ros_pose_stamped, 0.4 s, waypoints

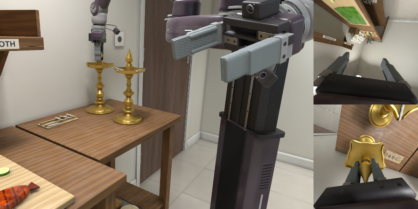R 333 -548 268, 2 -1 -100, 33 95 -1, 33. L 294 427 376, 94 13 -31, -18 98 -12, 94. Base. Camera 447 713 403, -31 -91 -28, -95 30 5
right_pose: {position: {x: 0.3327, y: -0.5476, z: 0.2678}, orientation: {x: 0.165, y: 0.986, z: -0.005, w: 0.011}}
right_gripper: {position: 0.0329}
left_pose: {position: {x: 0.2939, y: 0.4273, z: 0.3765}, orientation: {x: -0.109, y: 0.802, z: 0.002, w: 0.588}}
left_gripper: {position: 0.0940}
base: {forward: 0.0000, left: 0.0000, turn_left: 0.000}

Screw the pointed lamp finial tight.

right_pose: {position: {x: 0.3316, y: -0.5471, z: 0.2688}, orientation: {x: 0.175, y: 0.985, z: -0.005, w: 0.010}}
right_gripper: {position: 0.0444}
left_pose: {position: {x: 0.2933, y: 0.4279, z: 0.3764}, orientation: {x: -0.109, y: 0.802, z: 0.001, w: 0.588}}
base: {forward: 0.0001, left: 0.0002, turn_left: 0.000}
